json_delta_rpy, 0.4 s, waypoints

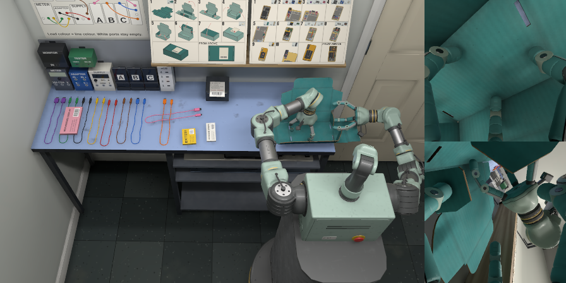R 577 -116 898, 13 97 -22, -41 25 88, 114, tips 0 -66 146, 56 32 146, -56 32 146. L 560 23 817, 0 -1 -100, 9 100 -1, 92, tips 0 54 147, 47 -27 147, -47 -26 147. Base. Camera -622 443 2421, 57 1 -82, 1 -100 -1

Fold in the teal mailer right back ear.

{"right": {"position": {"x": 1.9, "y": 12.0, "z": 0.0}, "rotation": {"roll": 0.5, "pitch": 0.7, "yaw": 0.3}, "thumb": {"thumb_x": 0.0, "thumb_y": 2.2, "thumb_z": 0.9}, "index": {"index_x": 0.6, "index_y": 0.0, "index_z": -0.1}, "middle": {"middle_x": -0.3, "middle_y": 0.1, "middle_z": 0.0}}, "left": {"position": {"x": -1.1, "y": 1.3, "z": -14.0}, "rotation": {"roll": 0.5, "pitch": 0.0, "yaw": -0.2}, "grip": 0.55, "thumb": {"thumb_x": 0.0, "thumb_y": 1.0, "thumb_z": 0.0}, "index": {"index_x": -8.9, "index_y": 5.6, "index_z": 0.7}, "middle": {"middle_x": 5.4, "middle_y": -2.3, "middle_z": 0.3}}, "base": {"forward": 0.0, "left": 0.2, "turn_left": 0.0}}
